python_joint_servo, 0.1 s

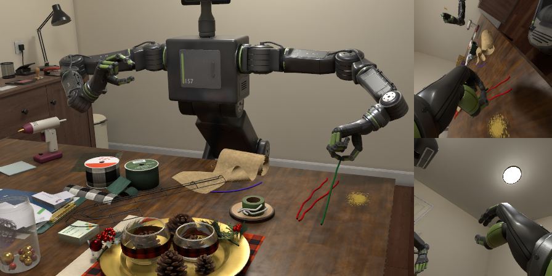R joints 83 58 -98 100 45 66 50, 431 -100 326, 0 100 0, 0 0 100, 29, tips 15 25 124, 24 69 125, 6 69 125, -10 40 66, -22 39 60. L joints 96 87 -115 59 155 -82 -135, 392 553 77, 44 -16 -88, -3 98 -20, 0, tips 17 -36 106, 19 -50 108, 7 -44 68, -10 -42 60, -21 -40 55. Torso joints 317. Camera 1802 731 580, -88 -37 -29, -38 93 -3
right.servo_j([1.455, 1.009, -1.718, 1.752, 0.785, 1.158, 0.879])
right.gripper.move(0.029)
right.move_thumb(0.015, 0.025, 0.124)
right.move_index(0.024, 0.069, 0.125)
right.move_middle(0.006, 0.069, 0.125)
right.move_ring(-0.010, 0.040, 0.066)
right.move_little(-0.022, 0.039, 0.060)
left.servo_j([1.681, 1.514, -2.001, 1.037, 2.701, -1.433, -2.363])
left.gripper.move(0.000)
left.move_thumb(0.017, -0.036, 0.106)
left.move_index(0.019, -0.050, 0.108)
left.move_middle(0.007, -0.044, 0.068)
left.move_ring(-0.010, -0.042, 0.060)
left.move_little(-0.021, -0.040, 0.055)
torso.move(0.317)

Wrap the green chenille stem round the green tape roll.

right.servo_j([1.454, 1.008, -1.717, 1.757, 0.787, 1.153, 0.874])
right.move_thumb(0.015, 0.024, 0.124)
right.move_middle(0.006, 0.068, 0.125)
right.move_ring(-0.010, 0.040, 0.065)
right.move_little(-0.021, 0.039, 0.060)
left.servo_j([1.652, 1.500, -1.992, 0.997, 2.841, -1.495, -2.335])
left.move_thumb(0.017, -0.039, 0.105)
left.move_index(0.019, -0.048, 0.106)
